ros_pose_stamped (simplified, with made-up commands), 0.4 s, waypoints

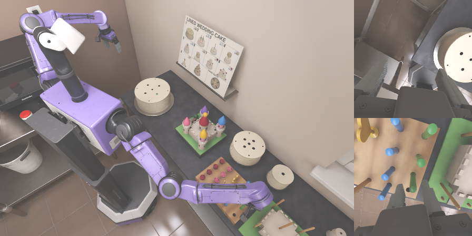R 145 -802 118, 9 1 -100, 11 -99 0, 34. L 522 299 354, 14 0 -99, 1 -100 0, 94. Base. Camera -213 -673 1073, 51 34 -79, 54 -84 -2
right_pose: {position: {x: 0.1454, y: -0.8019, z: 0.1176}, orientation: {x: -0.998, y: -0.056, z: -0.043, w: 0.001}}
right_gripper: {position: 0.0343}
left_pose: {position: {x: 0.5220, y: 0.2992, z: 0.3537}, orientation: {x: -0.998, y: -0.003, z: -0.069, w: 0.001}}
left_gripper: {position: 0.0940}
base: {forward: 0.0000, left: 0.0000, turn_left: 0.000}

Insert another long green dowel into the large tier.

right_pose: {position: {x: 0.1453, y: -0.8019, z: 0.1176}, orientation: {x: -0.998, y: -0.056, z: -0.043, w: 0.001}}
right_gripper: {position: 0.0203}
left_pose: {position: {x: 0.5221, y: 0.2995, z: 0.3535}, orientation: {x: -0.998, y: -0.003, z: -0.069, w: 0.001}}
